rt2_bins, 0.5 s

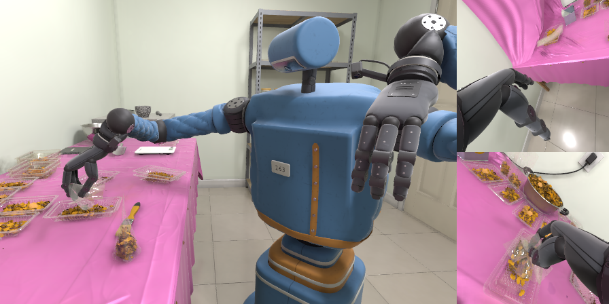R 600 -416 62, 0 0 -100, 80 -60 0, 0, tips 22 53 117, 25 68 123, 6 46 123, -13 52 121. L 459 251 224, 0 0 -100, -100 0 0, 96, tips 17 13 122, 29 -106 123, 6 -107 125, -18 -107 121. Camera 879 317 335, -75 -62 -22, -64 77 1

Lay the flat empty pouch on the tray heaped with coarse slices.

0 131 126 117 128 128 128 255 128 128 128 128 128 128 128 128 128 128 128 128 128 128 128 128 128 128 0 128 128 128 128 128 128 128 128 128 128 128 128
